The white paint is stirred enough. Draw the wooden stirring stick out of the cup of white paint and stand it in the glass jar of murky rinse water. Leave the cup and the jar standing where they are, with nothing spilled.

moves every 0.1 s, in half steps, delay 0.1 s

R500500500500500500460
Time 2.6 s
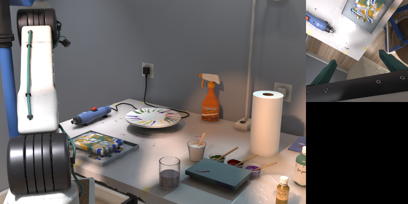C517 R395595645500600500514500401110

R514500500500498500460
R537502503499496501460
R565502506499492504500
R585506507499490504500
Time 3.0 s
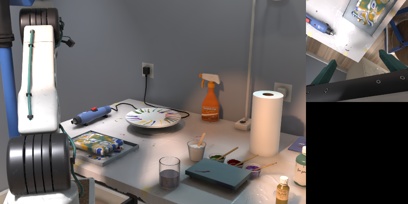C517 R401595646499600499516500401106

R599506504499488501460
R602508501497486503466
R603506500499488504500
R603508497499488504500
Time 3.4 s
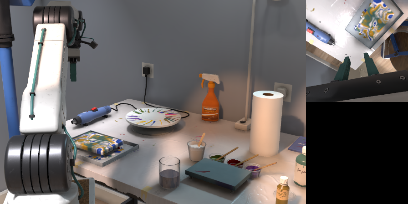C517 R423597647496600498526499403036

R602510493497486503500
R602510490497486503500
R602510487499488504500
R602510484499488504500
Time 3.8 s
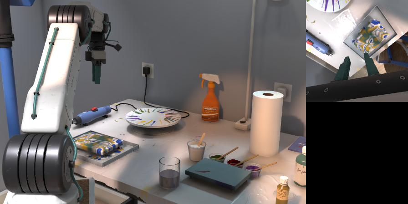C517 R446599645494600496536498407036

R601512483497488503500
R599514481497488503500
R601514480497488503500
R601514477497486503500
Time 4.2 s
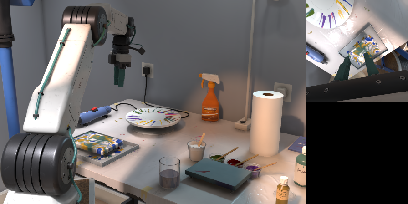C517 R465602641491599494543498410036

R599516476497486503500
R598518474497488503500
R598518472499488504500
R598516472500488503500
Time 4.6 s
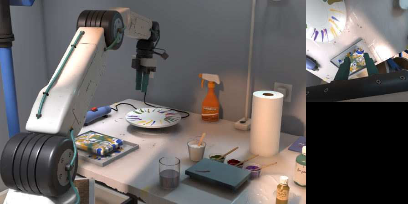C517 R491606635489599490553498416036

R597520470499488501500
R595522469497486503500
R595522466497486503500
R594524464497488503500
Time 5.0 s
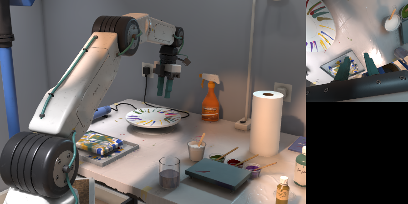C517 R512610628487598488562498422036

R592528463499488504500
R592532463499488504500
R588534461497488503500
R584542460497486503500
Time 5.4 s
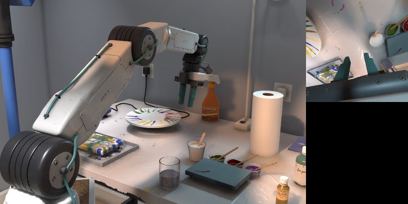C517 R533617620485598485569499428036

R571546461497488503500
R556546465497490503500
R534542475499492501500
R517536483500494500500
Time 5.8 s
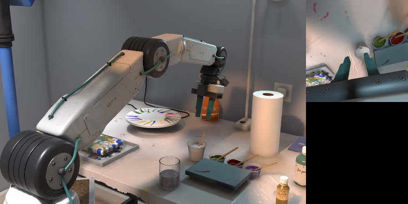C517 R548627612484597482575500434036

R504522493
R500508497
hold
hold
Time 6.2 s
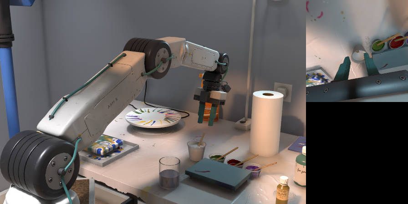C517 R549631610485597482576500436036

R500502500
R499520499499500501500
R497538494
R496544493
R494540491
